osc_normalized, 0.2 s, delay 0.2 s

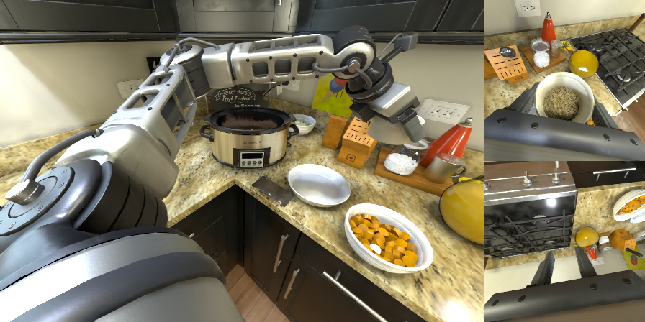R 389 -340 284, 68 19 -71, -27 96 0, 40. L 573 141 279, 65 -40 -64, -52 -85 -1, 86. Base. Head 52 36. Camera 93 69 439, 50 64 -59, 79 -62 0

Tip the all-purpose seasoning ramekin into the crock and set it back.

[0.000, 0.000, 0.000, 0.000, 0.000, 0.000, 0.28, 0.000, 0.009, -0.002, 0.000, 0.000, 0.000, -0.31, 0.000, 0.000, 0.000, 0.000, 0.000]
